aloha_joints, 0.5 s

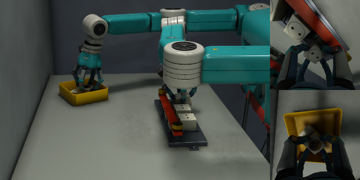R joints 94 17 -69 30 79 -83 -132, 668 -118 43, 18 -2 -98, -95 27 -18, 41, tips 0 -27 123, 26 0 123, 0 28 123, -28 0 123. L joints 90 26 -67 103 -81 93 102, 347 1 62, -15 -2 -99, 98 12 -15, 40, tips 0 27 123, 27 0 123, 0 -27 123, -27 0 123. Torso joints 336. Base. Camera 448 1200 508, 4 -94 -34, -100 -4 0
[1.578, 0.458, -1.173, 1.792, -1.422, 1.628, 1.774, 0.32, 0.000, 0.027, 0.123, 0.027, 0.000, 0.123, 0.000, -0.027, 0.123, -0.027, 0.000, 0.123, 1.636, 0.296, -1.196, 0.531, 1.383, -1.453, -2.305, 0.33, 0.000, -0.027, 0.123, 0.026, 0.000, 0.123, 0.000, 0.028, 0.123, -0.028, 0.000, 0.123, 0.336, 0.000, 0.000, 0.000]

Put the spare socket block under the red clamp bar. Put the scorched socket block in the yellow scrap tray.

[1.614, 0.464, -1.223, 1.870, -1.560, 1.608, 1.845, 0.20, 0.000, 0.012, 0.117, 0.006, 0.000, 0.113, 0.000, -0.004, 0.114, -0.004, 0.000, 0.113, 1.642, 0.300, -1.193, 0.536, 1.383, -1.462, -2.303, 0.40, 0.000, -0.032, 0.123, 0.031, 0.000, 0.123, 0.000, 0.032, 0.123, -0.032, 0.000, 0.123, 0.335, 0.000, 0.000, 0.000]
